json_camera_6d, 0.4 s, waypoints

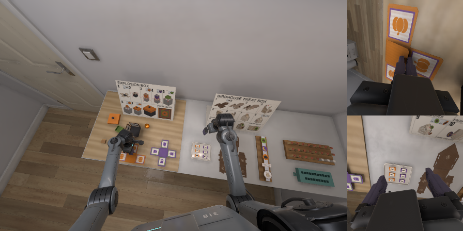R 247 101 805, 0 36 93, 98 -19 7, 94. L -309 274 920, -6 71 70, 13 -69 71, 7. Base. Camera 988, 0 -36 -93
{"right": {"position": [0.247, 0.101, 0.805], "rotation": [-0.202, -0.913, 0.355, 0.979, -0.189, 0.073], "gripper": 0.094}, "left": {"position": [-0.309, 0.274, 0.920], "rotation": [-0.989, -0.138, 0.053, 0.135, -0.692, 0.709], "gripper": 0.007}, "base": [0.000, 0.000, 0.000]}

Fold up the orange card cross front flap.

{"right": {"position": [0.247, 0.101, 0.805], "rotation": [-0.202, -0.913, 0.355, 0.979, -0.189, 0.073], "gripper": 0.094}, "left": {"position": [-0.310, 0.272, 0.895], "rotation": [-0.989, -0.137, 0.056, 0.141, -0.751, 0.645], "gripper": 0.006}, "base": [0.000, 0.000, -0.001]}
